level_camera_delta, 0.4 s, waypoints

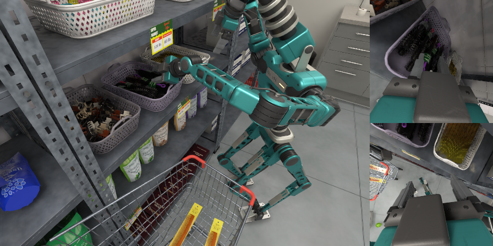R 127 326 837, -31 91 28, -1 -30 95, 94. L -118 437 763, -67 51 54, 9 -67 74, 36. Camera 1543, 0 68 73, 100 0 0

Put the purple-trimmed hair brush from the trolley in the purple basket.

R500500500499500499500 L560502448488498497500
